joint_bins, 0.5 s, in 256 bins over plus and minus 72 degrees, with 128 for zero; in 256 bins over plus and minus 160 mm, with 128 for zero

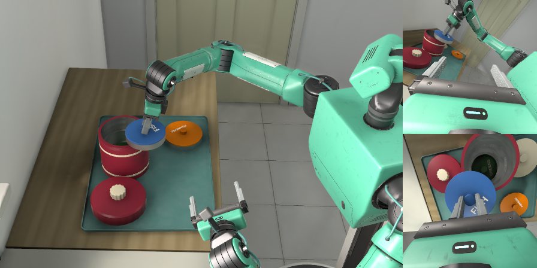R joints 80 61 -64 104 -103 99 54, 611 -387 1128, 25 -6 -97, -25 -97 -1, 27. L joints 40 17 -18 110 -73 78 -17, 515 24 1216, -17 -98 -8, -93 13 34, 110. Torso joints 687. Base. Camera 838 826 2169, -25 -71 -66, -95 30 4

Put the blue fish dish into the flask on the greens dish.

128 126 127 101 122 122 114 0 128 128 128 128 128 128 128 255 128 128 128 128
